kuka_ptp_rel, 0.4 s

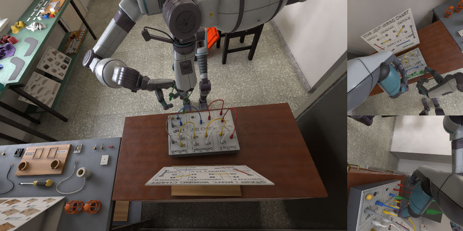R joints 55 55 -33 125 100 -55 -108, 601 -96 161, 66 52 -55, -64 77 -4, 28, tips 24 25 133, 24 92 135, 9 54 92. L joints 133 26 -93 103 100 -91 86, 621 -56 326, -49 -8 -87, -86 -14 50, 0, tips 24 -49 134, 29 -64 136, 9 -56 78. Torso joints 463. Base. Camera 1030 -27 799, -49 -12 -86, 3 99 -16

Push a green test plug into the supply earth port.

R: GRIP(27.9)
L: PTP_REL {A1 -0.16, A2 0.03, A3 -0.01, A4 0.11, A5 0.00, A6 0.06, A7 0.37}
L: SET_thumb({thumb_x 0.0, thumb_y 2.0, thumb_z 1.0})
L: SET_index({index_x -0.4, index_y -2.0, index_z 1.1})
L: SET_middle({middle_x 0.0, middle_y -1.3, middle_z -0.8})
